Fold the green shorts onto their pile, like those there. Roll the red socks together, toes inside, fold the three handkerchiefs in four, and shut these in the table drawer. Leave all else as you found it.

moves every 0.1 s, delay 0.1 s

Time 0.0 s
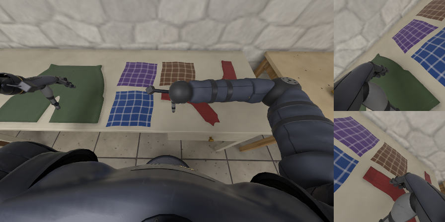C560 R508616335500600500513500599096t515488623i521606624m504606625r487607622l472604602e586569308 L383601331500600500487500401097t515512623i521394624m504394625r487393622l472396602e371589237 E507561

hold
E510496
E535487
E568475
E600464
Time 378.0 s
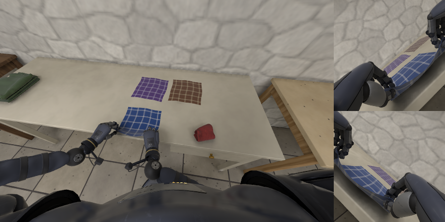C554 R472649318491581558487441580000t515540623i521553625m504555625r487550621l473552609e554632237 L425649326527581552464559428001t516460623i521445625m504443625r487448621l472445609e361566249 E495555

R502489510496500499500t500505499i500496499 L501490510497500502500m500502500l501501500
R502486514495500499500 L502486515496500503500i500503499r500501500
R502487516495500499500t501506498i500495498m500499499 L503486516495500503500t500496499i500504499e499492504
R503488517495500499500m500498499r500499500l500499500 L503489516495500502500t500495499l500501500e500493508
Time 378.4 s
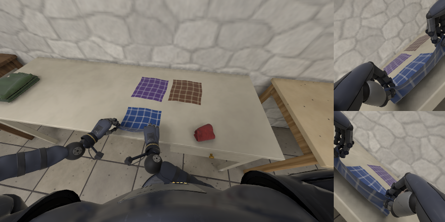C554 R473644323492585553487447584000t515541624i521553626m504554625r487549621l473551609e551632240 L426644331524585548462553424000t516459623i521445625m504445625r487449621l473447609e360564250 E495555

R503490518494500499500 L503490518495500502500i499505498m500501499r500501500
R503491519494500499500t500506498i500494498 L503492519494500503500t500494498l500501500
R503493519494500499500e493500519 L503493519494500503500i499506498m500501500
R503494519494500499500e494499520 L503494519495500503500
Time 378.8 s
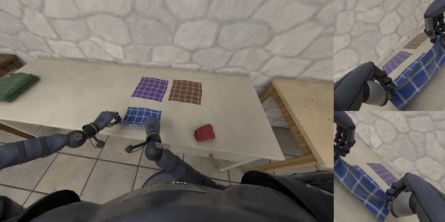C554 R474640331493589545486455588000t515541623i522553625m504553624r487549621l473550609e548632247 L427640339520589540460545420000t516458623i521445625m504446624r487450621l473448609e361562255 E495555

R503495520494500499500t501507498e496498524 L504495519495500503500t500494498
R503497520494500499500e501497530 L503497520494500503500r500501500
R504499520494500499500i499494498e501496529 L503499520494500502500t501493498m500501500l500501500
R503500520494500499500e501495528 L503500520494500503500i500507498
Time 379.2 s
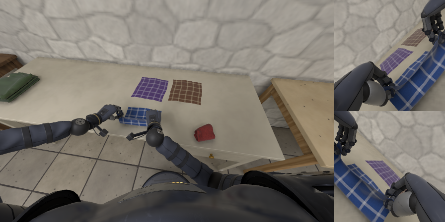C554 R476639339494593536485463592000t516542623i522553626m504553624r487549621l473550609e547631259 L429639347517593533458537417000t515459623i521445625m504446624r487450621l473448609e363557265 E495555

R503502520494500499500t501507497m500499500e503494530 L504502520494500503500
R503504520494500499500t501508497e502494527 L504503520495500503500t501492497m500501499
R503505520493500499500e502493525 L503505519495500503500t500491497i499508498r500501500l500501500
R503505519493500499500i499493497e504491527 L503506519494500503500
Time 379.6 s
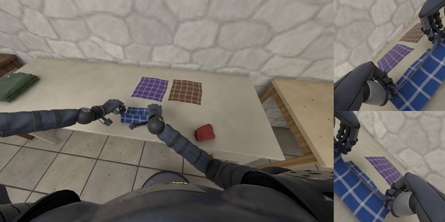C554 R477641348496596527485473595000t515542623i521553626m504553624r487549621l473550609e548628271 L430641355513596525456528415000t515458624i521445626m504447624r487451621l473449609e369551278 E495555

R503507518494500499500e503491524 L503507519494499503500t501491497i499508497
R503509518494500499500 L503508518495499503500m501501500
R503510517495500499500t501508497 L502510516495500503500
R502512514495500499500 L502512515495500503500t501491497
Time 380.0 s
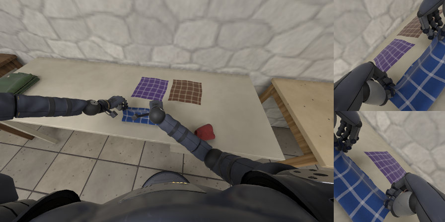C554 R478645355497598518484482597000t515542623i521553625m504553624r487549621l473550609e548624279 L431645363509598517456519412000t515458624i521445626m504447624r487451621l472450609e379545291 E495555

R502514513495500500500 L502514514496500502500
R502514513496500500500 L503515513496500502500
R503515513496500499500 L502516512496500502500
R502516512496500499500 L502515511496500502500
